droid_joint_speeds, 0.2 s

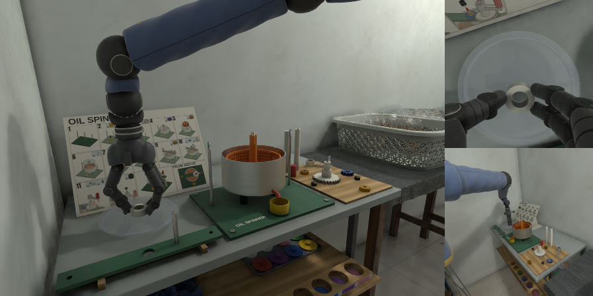R joints 92 -12 -122 48 -66 21 -73, 910 208 55, 1 0 -100, -67 -74 0, 32, tips 0 -28 176, 15 25 177, -15 27 178. Torso joints 738. Base. Camera 348 505 353, 65 -72 -25, -75 -66 -4

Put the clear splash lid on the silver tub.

[0.29, 0.09, 0.16, 0.23, -0.18, 0.07, 0.05, 0.89, 0.000, 0.005, 0.000, 0.000, 0.000, 0.000, 0.000, 0.000, 0.000, 0.000, 0.000, 0.000, 0.00]
